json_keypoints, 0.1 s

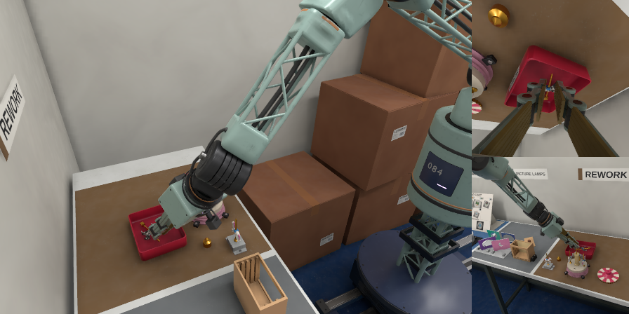R 1069 -129 52, 36 -49 -79, 89 43 14, 18. Camera 1135 501 668, -35 -76 -54, -91 42 0
{"arm": {"points": [1026.1, -70.4, 147.1, 1052.4, -137.0, 49.0, 1086.3, -120.9, 54.4]}}

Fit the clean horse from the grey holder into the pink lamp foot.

{"arm": {"points": [994.1, -58.4, 172.6, 1023.3, -123.7, 74.4, 1056.1, -104.8, 79.0]}}
